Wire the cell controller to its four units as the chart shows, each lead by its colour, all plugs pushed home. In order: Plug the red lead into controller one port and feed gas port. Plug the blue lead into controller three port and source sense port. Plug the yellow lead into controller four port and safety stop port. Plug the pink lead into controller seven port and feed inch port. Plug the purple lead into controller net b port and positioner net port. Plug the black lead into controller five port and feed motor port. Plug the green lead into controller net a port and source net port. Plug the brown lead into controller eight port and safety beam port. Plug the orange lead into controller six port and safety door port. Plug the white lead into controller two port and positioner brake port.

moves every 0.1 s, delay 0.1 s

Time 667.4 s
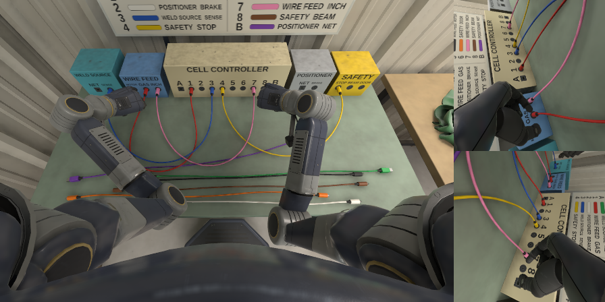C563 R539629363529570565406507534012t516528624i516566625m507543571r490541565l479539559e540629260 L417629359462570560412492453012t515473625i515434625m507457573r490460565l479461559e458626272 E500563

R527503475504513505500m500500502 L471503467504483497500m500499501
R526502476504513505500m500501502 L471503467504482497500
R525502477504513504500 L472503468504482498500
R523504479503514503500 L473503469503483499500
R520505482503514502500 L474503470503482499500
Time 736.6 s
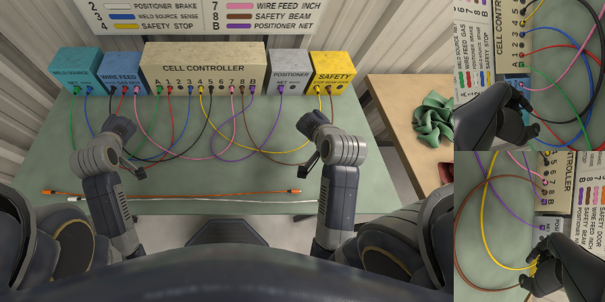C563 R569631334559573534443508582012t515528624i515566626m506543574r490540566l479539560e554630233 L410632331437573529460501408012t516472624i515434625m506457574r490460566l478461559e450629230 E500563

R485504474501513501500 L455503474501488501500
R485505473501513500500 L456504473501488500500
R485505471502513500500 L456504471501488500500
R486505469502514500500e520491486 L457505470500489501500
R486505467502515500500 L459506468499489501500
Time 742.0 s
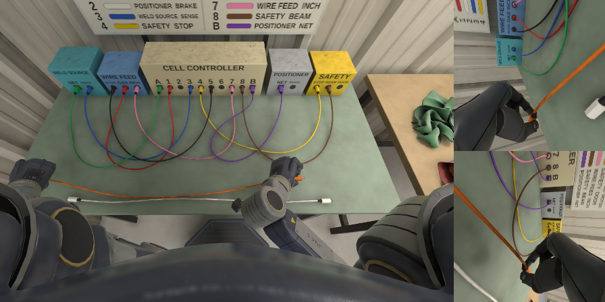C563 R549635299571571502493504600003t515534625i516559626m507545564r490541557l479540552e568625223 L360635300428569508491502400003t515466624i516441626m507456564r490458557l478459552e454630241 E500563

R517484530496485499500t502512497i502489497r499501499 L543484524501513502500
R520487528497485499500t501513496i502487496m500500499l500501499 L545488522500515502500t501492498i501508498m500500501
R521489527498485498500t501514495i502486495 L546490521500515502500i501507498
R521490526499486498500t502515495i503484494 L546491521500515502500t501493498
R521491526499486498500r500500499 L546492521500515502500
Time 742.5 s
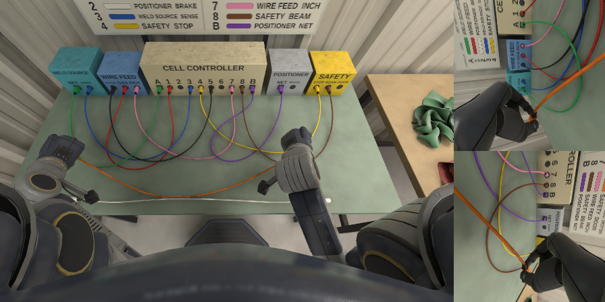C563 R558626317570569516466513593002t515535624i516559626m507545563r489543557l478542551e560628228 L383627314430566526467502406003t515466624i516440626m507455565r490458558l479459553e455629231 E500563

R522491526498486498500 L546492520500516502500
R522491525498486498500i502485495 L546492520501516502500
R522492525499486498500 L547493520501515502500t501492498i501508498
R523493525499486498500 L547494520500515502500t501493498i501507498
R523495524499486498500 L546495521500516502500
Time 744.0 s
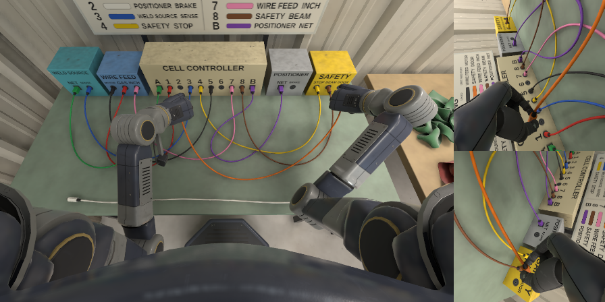C563 R597623358547566559412525541003t516535624i515560627m507545563r490543556l478542551e556625276 L461624353467564569407491464003t516466624i515440626m507455565r490458558l479459553e446631249 E500563

R524512516499488499500t501508498i502491497l500500501 L543510523497513502500t501488496i502512496m500500498
R524512516499488498500 L541511523497513502500t501487496i502513496r499499499l500499499
R523513517499488498500 L539512523497513502500t501486495i502515495
R520515518499488499500t500510497i501490497r500500499 L534514525497511501500
R517518520499488499500t500512496i501489496m500500499l500500499 L528517526497510501500r500500499
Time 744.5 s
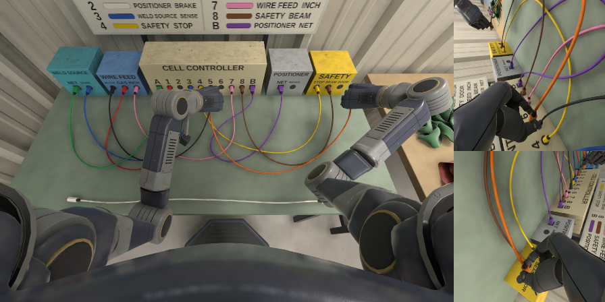C563 R610631368534566567406528519003t516534625i516559626m507545565r490543558l478541553e566618287 L485630366481567571402484489002t516465624i516441626m507455563r490457557l478458551e450628267 E500563

R510521523499489499500t501513496i502487496m500500498r500500498 L516521526498507501500t501487496
R503521525499491500500t501514495i502486495l500501499 L505523527
R498514525500495500500t501515495i502484495r500501499 L499516526500501499500
R498506522500498500500 L497506523
R498501512t501514495 L497501513
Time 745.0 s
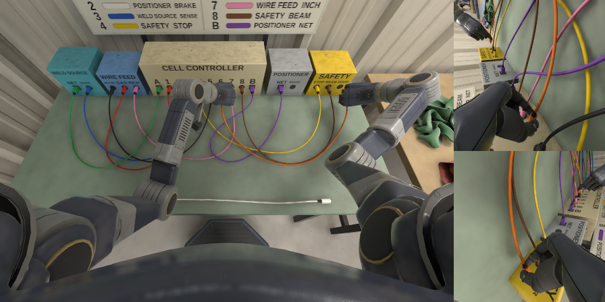C563 R615641381521568571404529501002t516535624i515560626m507545563r490543556l478542551e576608295 L494641381487570570402482500002t516465624i516441626m507455563r490457556l478458551e452624279 E500563

Ri503484494 L498500503t501488496i502512496m500500499
Rt501512496i503486495l501500499 Lt500492498i501508498
Rt500507498i502490497 Lt500493498i501507498m500500501r500500501
Rt500506498i501492497m500500501l501500500 Ll501501501
R499499500t500507498r500499501l500499501 Lm500500502r500501502
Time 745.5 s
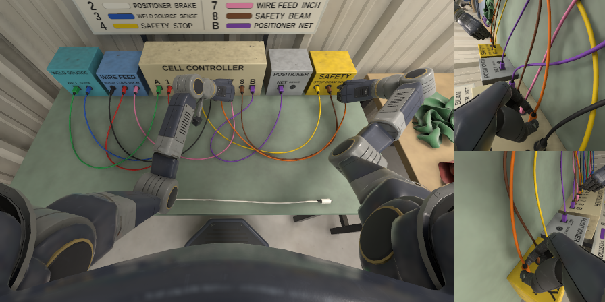C563 R615642384521568571404529501002t516535624i516559626m507545563r490543556l478542551e577606297 L494642385488570571401483500003t515465624i515440626m507455563r490457556l478458551e453622282 E500563

Rt500508498m500500502l500499502
Ri501492498r500499501 L498499499
hold
hold
hold
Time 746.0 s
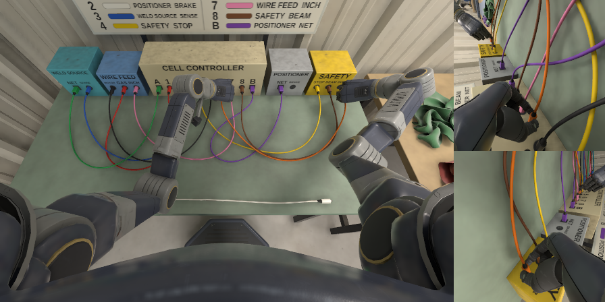C563 R615642385521568571404529501003t516535624i516560626m507545565r490542558l478541552e577605297 L493642385488570571401483500003t516465624i515440626m507455565r490458558l479459552e453622282 E500563

R498498502500499500500t500509498i501490497m500499501r500500501 L499499502499502500500t501492498i502510497m500500501l500500501
R498498504499498500500t501513496i502485495m500499500r500501500 L498499504498504500500t501488496i502514495m499500500
R499498505t501514495m500500499r500501499l501500499 L498499504498504500500t501487496m500500499r500499499l500500499
R500498504499499499500t501514495i503484495m500501498 L499499503498503500500t500486495i502514495m500500498r500499498
R499498503m500501498r500500498l500501499 L499499503l500499498
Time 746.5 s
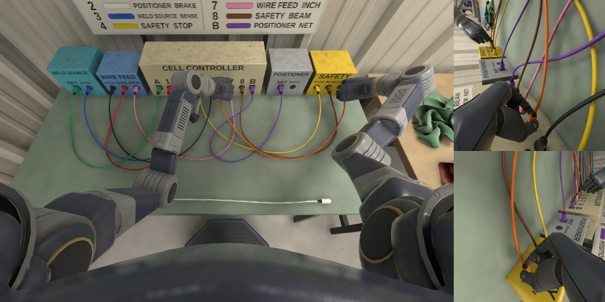C563 R614642386519568570404529499002t516535624i515560626m507544565r490543558l478541552e578603299 L493642386491571569402483505002t516465624i516441626m506455565r490458558l478459553e453621285 E500563

R499498502 L499500503
R499499502 L499499503
R499499503 L498499503
R499499504 L498499503
R499498504t500516494i502481493 L498499504t501486495i503516494
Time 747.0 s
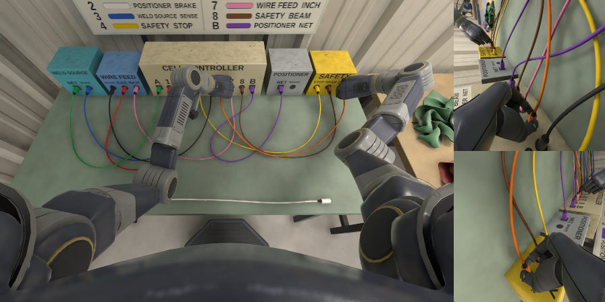C563 R614642388519569570404529498002t516536624i516560627m507545563r490543556l478542551e579601300 L493642389492572569402483506002t515465624i515440626m507455563r490457556l478458551e453619287 E500563

R499498505t501519493i503478491 L498499505t501483494i503519493
R499499506t501522492i504476490 L498500506t502480493i504522492
R499499506501500500500t501524490i505474488 L498500507t501477491i504524490
R499498507t501527489i505471487 L498499507t501475490i505527488
R500498509t501528487i506470486 L498499507t500473488i502530486
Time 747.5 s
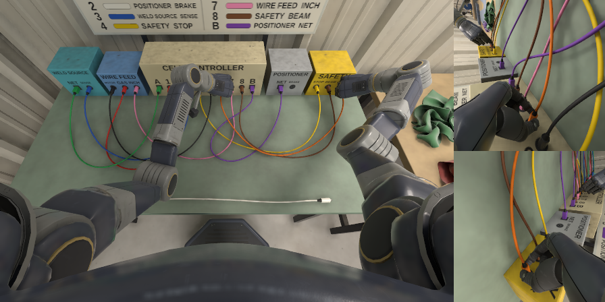C563 R614642390519569570404529497001t517536624i516559626m507545563r490543556l478542551e580599302 L493642391492573568402483506001t518464624i519441626m507455563r490457556l478458551e453618290 E500563

R500498509t500528488 L498500508
R499499507m500500499
Li504530486
hold
hold
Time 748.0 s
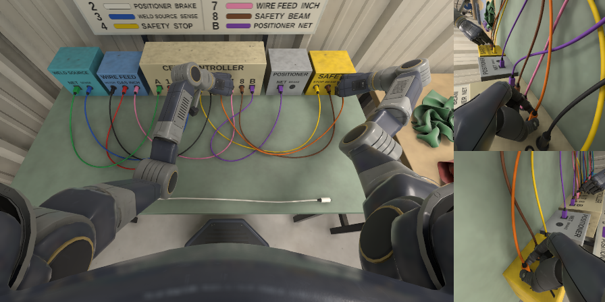C563 R614642392519569570404529497001t517536624i516559626m507545563r490543556l478542551e581598303 L493642392492573568402483506000t517463624i517440626m507455563r490457556l478458551e453618291 E500563

R500499502t500514495i503484494 L498500502t500486495i502516494
R500500500500500500500t500499500i500499500 L499500501500500500500t501500500i501500500
R500500500t500498500i499501500 L499500500t501502500i501499500
R500498499t500498500i499503500 L499498499t501503500i501498500
R500487490501501500500t500497500i500503500 L499488491t500503500i500497500
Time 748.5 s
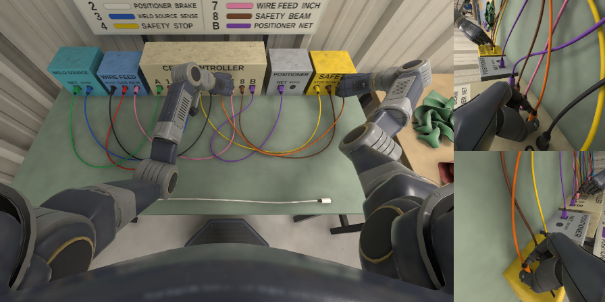C563 R614642391519569569404529497004t517534624i516560627m507545562r490543556l478542551e581598302 L494642391492573568402483507003t518465624i517438627m507455563r490457556l478458551e453618290 E500563

R499475480501502500500t500494500i500507499m500500502r500499502l500499501 L498476480500498500500t499506500i499494499m500501503r500501502l500501501
R496472470500507501500t499495500m500497504r500497503l501498505 L495472469500494499500t498505500i498496499m500500506r500502504l501503503
R493475465500513502500t498497500i499503499m500500505r500498506l500499503 L491474463501490499500i499498499m500501507r500501503l500501504
R487484466500515502500m499498508r500499504l501498503e473527483 L479483464501485498500m500500506r500501506l501501503
R482493470500516502500i500498500m500500503l501498503 L466493467501482498500t499501501i500501500m499500505l500499504
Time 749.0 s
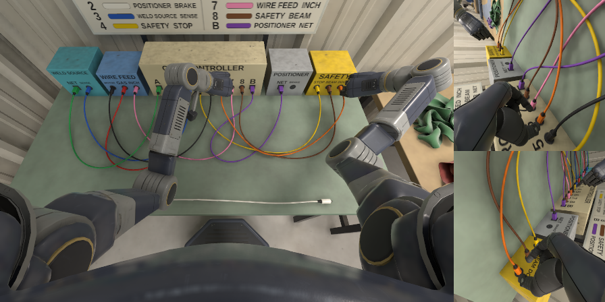C563 R614631379525569568404528508012t516528624i515568625m507543566r490540560l478540555e574608296 L491631379487572568401484498012t516471624i515433626m507456569r490459559l478460554e452622282 E500563

R478498473501516502500m500499504r500500502 L458498470501482498500m499500502r500501505l501501504
R477499474501516502500r500500502l500500502 L456500470501482498500m500500502r500500502l501501504
R477500474501515502500r500500502 L456501470501481498500r500500502
R477500474501515501500m499500502r500500502l500500501 L455501471502481498500r500500501l500500501
R478501475501515501500r500500502l500500502 L455501472502482498500
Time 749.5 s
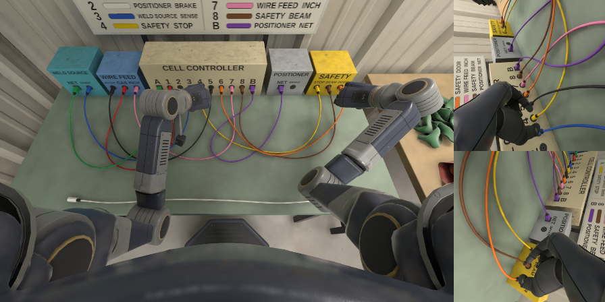C563 R603629364542569559410524536012t515528624i515566626m507542572r490540564l479539558e559622282 L469629362468572562407489465012t516472625i516433626m506457573r490460565l479461559e448630262 E500563

R478502476501514501500m500501502r500500502 L455502472502482499500
R477502477502514501500 L455502472502482499500
R477501476502515501500m500501501 L455502472502482499500
R478501475502515501500 L456502472502482500500
R480502474502514501500 L457502472502483500500
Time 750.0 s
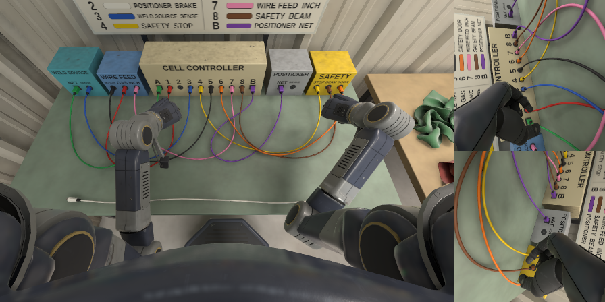C563 R591630350556569546424521561012t515528624i515566626m506543574r490540566l478539560e550630261 L444630347451571551424494435012t515472625i516434626m507457574r490460566l479461559e446631241 E500563

R481502473502514502500 L457502471502483499500
R481503472502515502500 L457503470502483499500
R483503470502515501500 L458503469502483500500
R485503467502515501500 L459503468502484500500
R487504465503515502500 L460504467501485500500
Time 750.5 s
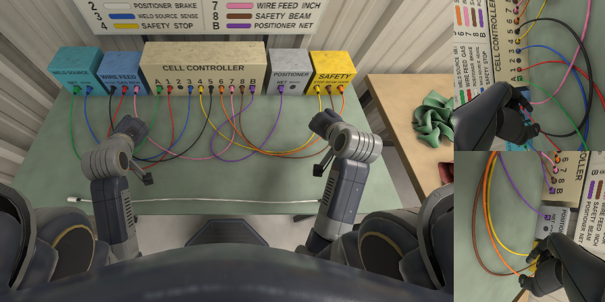C563 R581632335565569532443516581012t515528624i515566626m506543574r490540566l478539560e551630236 L419632330438570535449498414012t515472625i516434626m507457574r490460566l479461559e448627224 E500563

R488504463503515502500 L461505466501485500500
R491505460503515502500 L463505464501486500500
R494506457504515502500 L465506462500487500500
R498507453504516502500 L466507461500487500500e511486479
R499507451504516501500e503459448 L467507460500488500500e510486481
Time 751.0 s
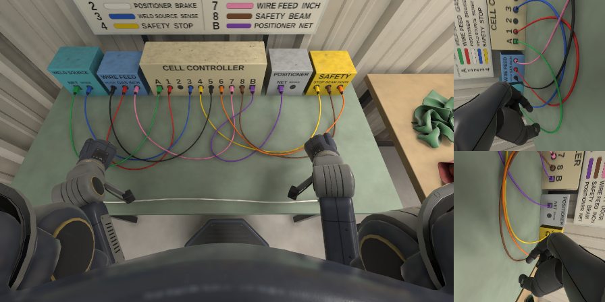C563 R576634313570569517468509594012t515528624i515566626m506543574r490540566l478539560e556620208 L398634311431570518475500403012t515472625i516434626m507457574r490460566l479461559e455621211 E500563

R499507453504515501500 L468507461500489500500e511488485
R500506456504514501500 L470507464500489499500e510490490
R500506464503512501500 L475506470500491499500e507493494
R500505473502509501500 L481504478500493500500
R500503485501505500500 L490502488
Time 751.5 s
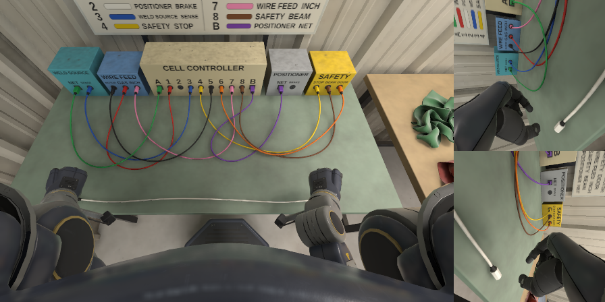C563 R575638289571571503494501600012t515528624i515566626m506543574r490540566l478539560e554596185 L381638290430571504495501400012t515472625i516434626m507457574r490460566l479461559e460615204 E500563

L497500496
R501500500500501500500
hold
hold
hold
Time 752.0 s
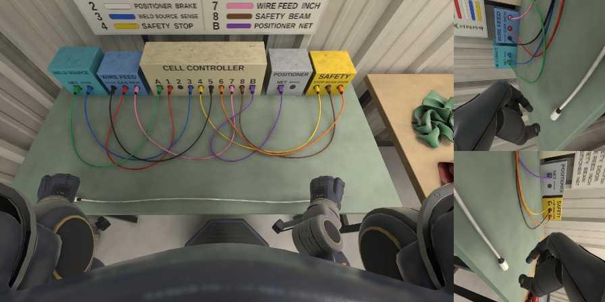C563 R575638284571571501499500600012t515528624i515566626m506543574r490540566l478539560e552591182 L378639287429571501498500400012t515472625i516434626m507457574r490460566l479461559e461614203 E500563

R501501501 L501500501
hold
L501500501
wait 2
R500512499500499500500 L500512499499503500500
R500524499 L499524497499506500500
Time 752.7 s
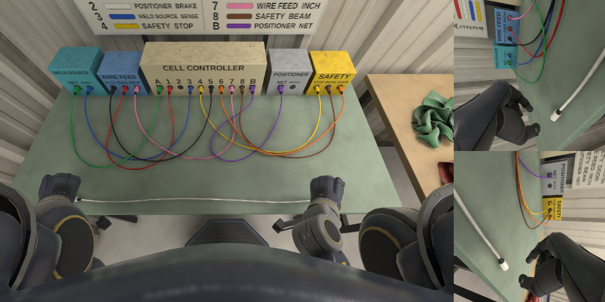C563 R575639285571571501499500600012t515528624i515566626m506543574r490540566l478539560e552591182 L378639287429571502498500400012t515472625i516434626m507457574r490460566l479461559e461614203 E500563

R499526499 L499526497500505500500
R499523499 L499523498500503500500
R500519500 L500519499500502500500
R500514500 L501514500
R500507500 L501508500
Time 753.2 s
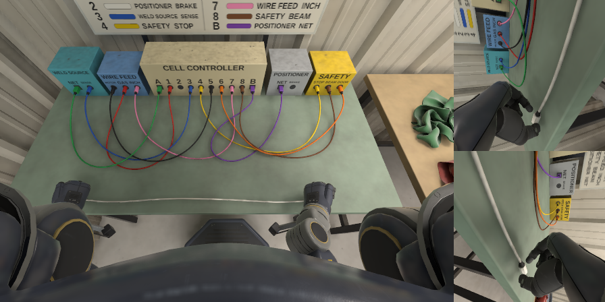C563 R575651284571571501498500600012t515528624i515566626m506543574r490540566l478539560e552594183 L378651286430571506491500400012t515472625i516434626m507457574r490460566l479461559e458610198 E500563

R500502500500499500500
R500502500
Rt500504500i500496500 Lt501495500i500505500
Rt501505500i501495500 Lt501494500
Rt501505500i501495500 Lt501493500i501506500
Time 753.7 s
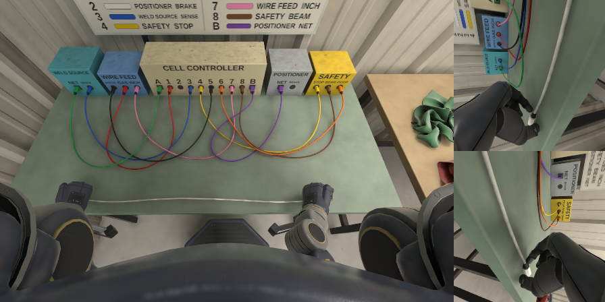C563 R575653284571570502497500600011t514528624i515565625m506543574r490540566l478539560e552594184 L378653287429570507490500400011t514472625i515434626m507457574r490460566l479461559e457610198 E500563

Rt501505500i501493500 Lt501494500i501508500
Rt501504500i501493500 Lt501494499i501508499
Rt500505500i501492499 Lt500494499i501509499
Rt500501500i501494499 Lt501496499i502508498
Rt501506498i502490497m500500499r500500499l501501499 Lt501491497i502513496m500500498r500500498l500500498
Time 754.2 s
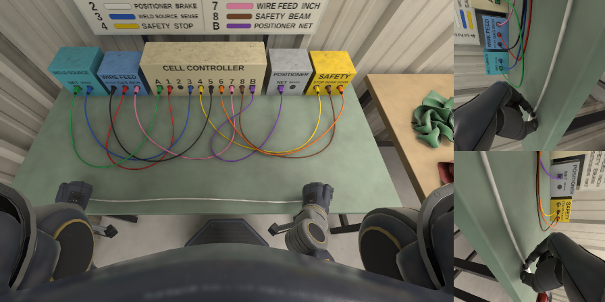C563 R575652285571570503497499600003t515534625i515562627m506543574r490540566l478539560e552594183 L378653287429570507490501400002t515464625i515438627m507456574r490460566l479461559e457610197 E500563

Rt501510496i502485495m500500497r500500497l501500497 Lt502486495i503518493m500500497r500500497l501500497
Rt501514495i503482493l501500497 Lm500500497
Ri503483494m500500497r500500497l501500497 Lt501486495i503518494m500500497r500500497l501499497
Rm500500497r500500497l501500497 Lm500500497r500500497
Rm500500497r500500497 Lm500500497l500500498
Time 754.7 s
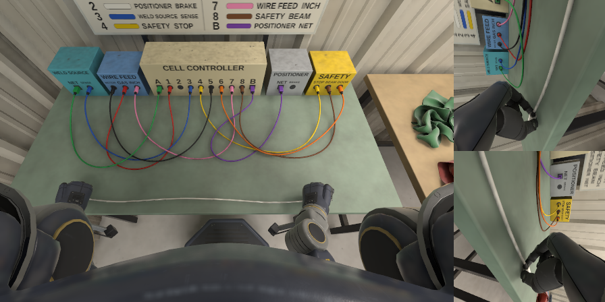C563 R575652285571570503497499600002t515535624i515560626m506544571r490540563l479539557e552594183 L378653287429570507490501400001t515464624i515439626m507456571r490460563l479461556e457610197 E500563

Rt502514496m500500497r500500497l500500498 Lt502486495m500500497r500500497l500500498
Rm500500497r500500497l500500498
R500500498 L500500499m500500497r500499497l500499498
R498488499m500500497r500501498l500501498 L502488499
R496473502500500500500 L504473502500500500500m500500497r500499498l500499498
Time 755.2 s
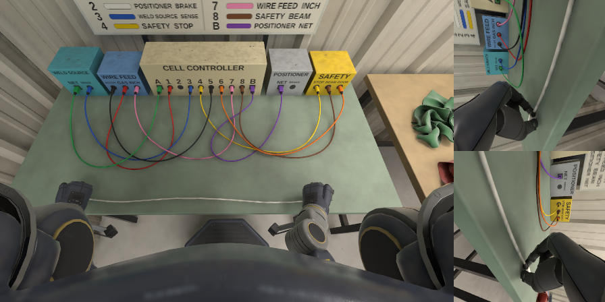C563 R575652284571570502497500600002t515535624i516560626m506544567r491540559l479539553e552594183 L378653287429571507490500400001t515464624i515440626m507456566r490460559l479460553e457610197 E500563

R495465511500498498500t501509497i502488496m500500497 L506463509501502501500t501489497i502512496
R494464520500496496500t500506498i501492498m500501498r499501499l500501499 L508462518501505501500t501493498i502509497m500499498r499499499l500499499
R493468531499493495500m500501500r499502500l500501500 L513466528500509500500m500499500r499499500l500500501
R493473539499489494500t501508498m500500501 L519471536499513501500t501491498m500500501e479520521
R495479542499486495500l500500501 L525477539499516502500i501508498m500500502r500500501
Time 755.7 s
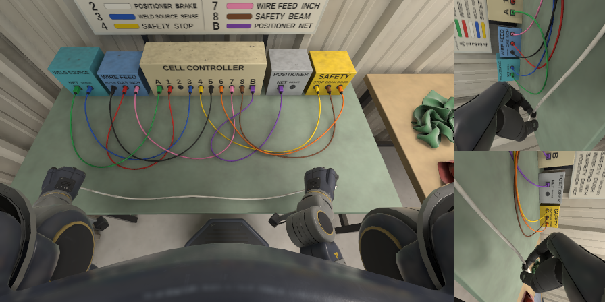C563 R572635293574567506491500600003t515534625i516559626m506545564r490541557l479541551e552601188 L383635294430570513483501402003t515465625i516440626m507455563r490458557l478459551e454613201 E500563

R497483542499484497500t501510497i501490497 L529482538499517502500t501490497
R499485541499483498500t501511496i502488496m500500499r500500499l500501500 L532485537499518501500i500509497
R499487539499483498500t501512496i502487496l500501499 L532487537498519501500t501489497i501511497r500499500
R499488538499483498500t501513496i502486495m500501499r500501499 L532488537499519502500t502489497i502513496m500500499r500499499
R499490538499483498500t502515495i503485494r500501499 L532489536499518502500t502487496i502514496m500500498l500499499
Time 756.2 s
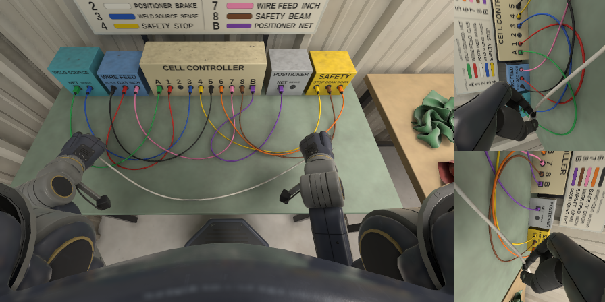C563 R570625316573562527462504593002t515534624i516559626m507544564r490542557l478542552e554620209 L399625316436569534451497413002t515465625i515440626m507455565r490458558l478459552e443624216 E500563

R499491538499483498500 L532491535499518502500t502485495i502515495
R500493537499482499500t501514495i502485495m500500499 L533493535499518502500t502484494i503516494r500499499
R500496535499481500500 L532496534499517502500
R500499532498481500500 L532498533498517501500t502485495
R499502530498482500500 L530501531498517501500
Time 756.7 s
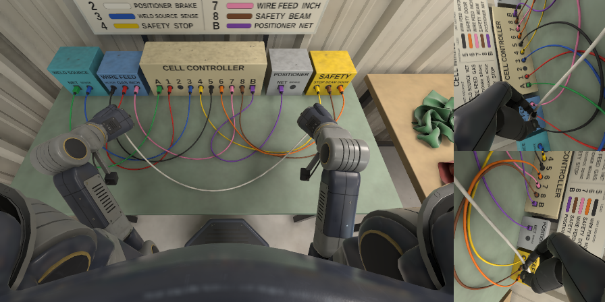C563 R570621338562561549434507575003t515535624i516559626m507545563r490543556l478542551e551630234 L417620337448567553425493435002t515464625i516440626m507455563r490457556l478458551e448631243 E500563

R499504528498482500500 L529504529499516502500t502486496i501515495
R499506526497481500500 L529508527499515502500t502485495i501516495
R499508524496482499500 L528510526498515502500t502489497i501511497r500500499
R499510523496482499500 L527511526498514502500t501492498i501508498
R499512523496482500500t501512497i502487496 L526512526499514502500t502490497i502510497m500500501r500501500
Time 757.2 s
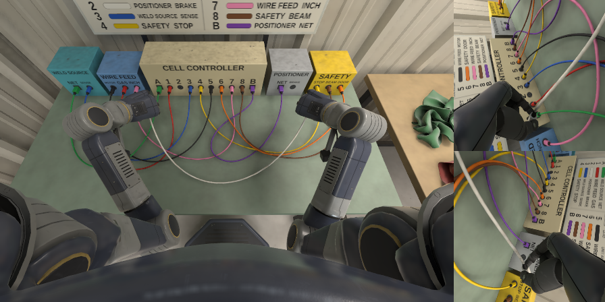C563 R568624355543564563413512547003t515534624i516559626m507545562r490543556l478542551e550631255 L434624354463568564409487461002t515465625i515440626m507455563r490457556l478458551e456629260 E500563

R500513523496483499500t502514496i503486495 L526513525499514501500t502488496i502511496
R500513524496483499500t501510497i501490497r500500499 L524513525499514501500t502487496i502513496m499500500
R499515525497484499500t501509497i501492497 L521516527499513502500t501489496i501511496r500499500
R499518526498485498500m500500501r500499500 L518519528499513502500t501488496i502513496
R499522527499488498500t501508498m500500502r500499501l501500501 L510522527499511501500t501489497i502512497
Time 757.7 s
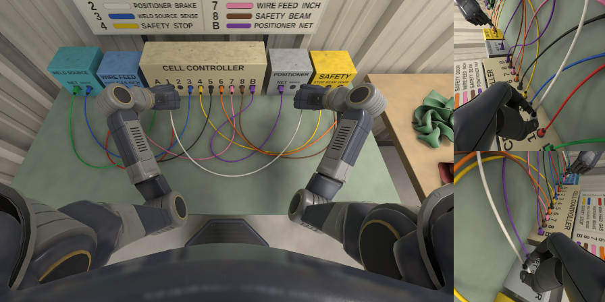C563 R567632369522569569402516515003t515534624i516559626m507545562r490543556l478542551e554627273 L449632369478569570402483486002t515464625i515440626m506455563r490457556l478458551e459626272 E500563

R499523527500491499500t501509497i502490497r500500501 L502523527499508500500t501487496i502513496
R500515525500495500500t501511497i502488497m499500500 L499516526499505499500t501486496i502514495
R500506523500498500500t501512496i502487496m500500499r500501499l500500499 L499506523t501485495i502516494e502487523
R499501513t501513496i502486495 L500501513t502484494
Rt501515495i502485494 Lt502484495
